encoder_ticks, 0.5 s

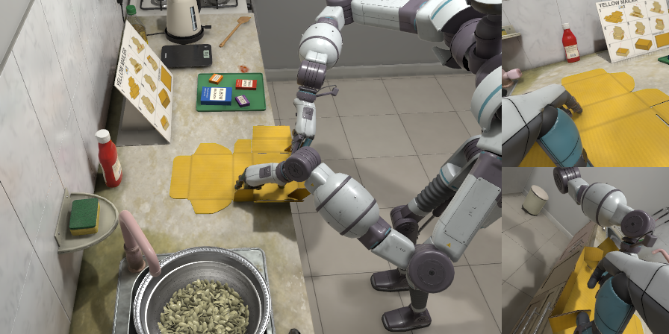R joints 86 54 -83 124 68 -48 -19, 570 -61 969, 28 -2 -96, 9 100 1, 32, tips 23 22 136, 24 95 139, 9 54 93. L joints 48 31 -37 109 34 -72 49, 704 53 918, -2 -37 -93, -100 5 0, 86, tips 22 15 150, 22 -128 153, 9 -54 92. Torso joints 515. Base. Camera 842 1146 2112, -7 -70 -71, -100 9 1
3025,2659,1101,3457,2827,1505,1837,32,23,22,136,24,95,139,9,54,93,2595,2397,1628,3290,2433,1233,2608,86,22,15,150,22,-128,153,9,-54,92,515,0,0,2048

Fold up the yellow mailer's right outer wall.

2991,2792,1152,3505,2858,1583,1914,32,24,22,137,24,95,139,9,54,93,2585,2395,1623,3283,2419,1249,2608,71,19,8,151,21,-112,157,9,-54,93,514,0,0,2048
